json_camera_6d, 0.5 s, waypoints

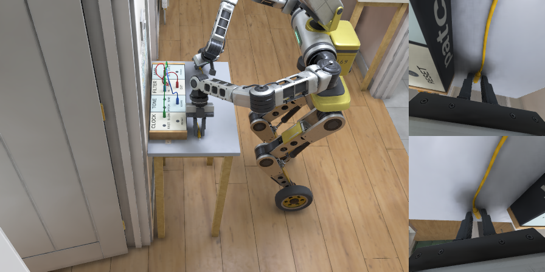R -24 -330 1949, -31 22 92, -85 37 -38, 20. L -21 -13 1682, -1 94 34, 100 -2 10, 19. Base. Camera 1293, 6 -64 -76
{"right": {"position": [-0.024, -0.330, 1.949], "rotation": [0.423, 0.904, -0.071, -0.850, 0.368, -0.377], "gripper": 0.020}, "left": {"position": [-0.021, -0.013, 1.682], "rotation": [-0.098, -0.341, 0.935, 0.995, -0.022, 0.097], "gripper": 0.019}, "base": [0.000, 0.000, 0.000]}

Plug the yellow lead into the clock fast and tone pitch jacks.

{"right": {"position": [-0.023, -0.337, 1.940], "rotation": [0.414, 0.907, -0.078, -0.854, 0.358, -0.377], "gripper": 0.000}, "left": {"position": [-0.020, -0.017, 1.678], "rotation": [-0.098, -0.341, 0.935, 0.995, -0.023, 0.096], "gripper": 0.000}, "base": [0.000, 0.000, 0.000]}
